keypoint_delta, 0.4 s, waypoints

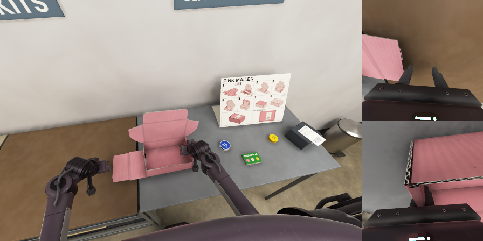R 29 744 413, -23 84 50, -96 -13 -23, 10. L -380 721 284, -9 93 35, -97 0 -23, 50. Base. Head -12 50. Camera 771, 0 77 64, 100 0 0

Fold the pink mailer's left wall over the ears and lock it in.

R500504498491498499510501504 L513501500499501499499501500 B500500500
